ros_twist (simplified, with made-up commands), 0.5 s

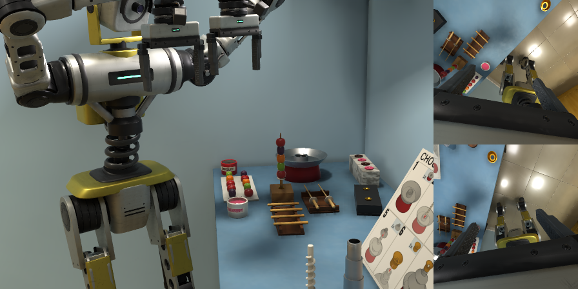R 342 0 458, 0 0 -100, 0 -100 0, 110. L 276 201 466, 0 0 -100, 0 -100 0, 110. Base. Camera 1277 -470 586, -83 50 -25, 53 85 -5

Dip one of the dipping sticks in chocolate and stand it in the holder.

right_twist: {linear: {x: 0.000, y: 0.000, z: 0.000}, angular: {x: 0.00, y: 0.00, z: 0.00}}
right_gripper: {position: 0.110}
left_twist: {linear: {x: -0.001, y: 0.027, z: -0.033}, angular: {x: -0.02, y: 0.03, z: 0.44}}
left_gripper: {position: 0.059}
cmd_vel: {linear: {x: 0.000, y: 0.000}, angular: {z: 0.000}}
